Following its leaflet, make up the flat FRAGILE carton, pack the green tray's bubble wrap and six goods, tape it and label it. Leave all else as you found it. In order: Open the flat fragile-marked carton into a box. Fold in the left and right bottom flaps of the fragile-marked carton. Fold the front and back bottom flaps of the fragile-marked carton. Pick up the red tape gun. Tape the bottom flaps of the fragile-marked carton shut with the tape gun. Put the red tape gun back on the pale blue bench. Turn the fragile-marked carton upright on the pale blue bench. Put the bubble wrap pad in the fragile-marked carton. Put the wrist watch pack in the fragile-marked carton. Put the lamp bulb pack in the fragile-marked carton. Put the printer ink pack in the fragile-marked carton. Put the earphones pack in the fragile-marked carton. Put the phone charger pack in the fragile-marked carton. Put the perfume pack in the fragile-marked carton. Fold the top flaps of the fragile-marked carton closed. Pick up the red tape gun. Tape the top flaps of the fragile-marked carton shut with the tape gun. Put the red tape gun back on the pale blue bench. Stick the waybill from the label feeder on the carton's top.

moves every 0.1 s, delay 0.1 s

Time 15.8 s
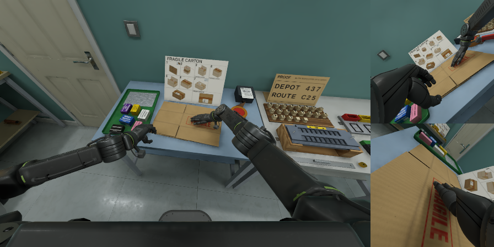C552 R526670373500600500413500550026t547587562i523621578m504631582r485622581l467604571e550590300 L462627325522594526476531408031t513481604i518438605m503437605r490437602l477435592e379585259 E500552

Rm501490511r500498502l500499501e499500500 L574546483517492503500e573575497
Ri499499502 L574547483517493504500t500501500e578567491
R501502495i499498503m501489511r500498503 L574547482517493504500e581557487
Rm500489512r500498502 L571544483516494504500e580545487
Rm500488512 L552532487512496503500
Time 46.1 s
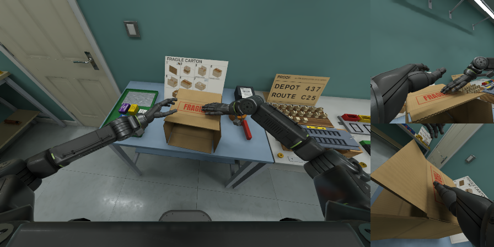C552 R536630355489599508421487560025t547587562i522620581m504630585r485622581l466603571e599592276 L483604340585551514478559422036t560436580i521389590m503386599r487400599l470416587e385588268 E500552

Rm500490509 Lt489486490i501494494m500492492r499489491l498489491
Ri500500501m500490510r500501499 Lt493496499m500495495r500496496l499494494
Ri500500501r500500499 L497502498498501499500t497499500i500497496r500497497l499496496
R499504499i500501500m499489510r500500499 L483516493488506497500r500497497
R498504499r500499501 L464532489475510494500r499498497l500499499e483451512
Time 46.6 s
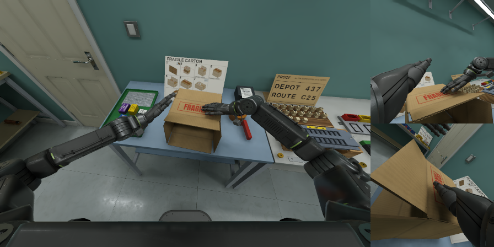C552 R536630355489599508422487561025t547587562i522621581m504630584r485622581l466603571e599592276 L483604339585551513478558422025t547413563i522380582m504371586r486380584l466397572e385587268 E500552

R497504499m500489511 L449546486464514491500r499498497l500499498e485444516
Rm500489511 L443555483458516490500
Ri500499500 L446560480456518491500
L453563479455519492500l500499499
L463563478456519493500
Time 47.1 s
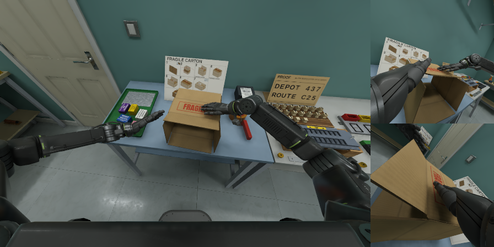C552 R535630355490599508422487561025t547587562i522620582m503629585r485622582l466603571e598592276 L465623332590535474466519408025t547413563i522380581m504371586r485380584l467397573e381571274 E500552

L474560480459518493500
Rm501489511 L501544485469512495500l500499498
L530526491482505497500
L551511496492496499500
L558503500498490500500l500499499
